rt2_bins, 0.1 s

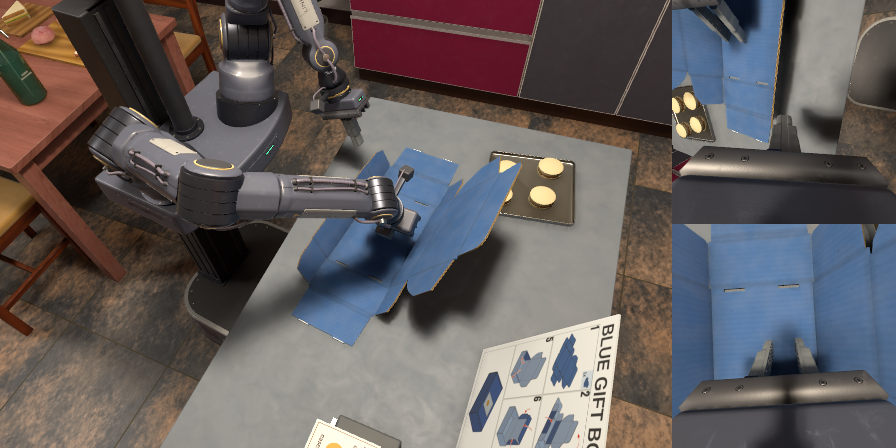R 552 25 868, 0 43 -90, 100 1 1, 31. L 378 156 957, 38 -6 -92, -93 -3 -38, 0. Base. Camera 830 -576 1759, -37 48 -79, 86 50 -10

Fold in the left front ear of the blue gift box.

0 128 128 128 128 128 128 185 124 130 126 132 128 129 255 128 128 128
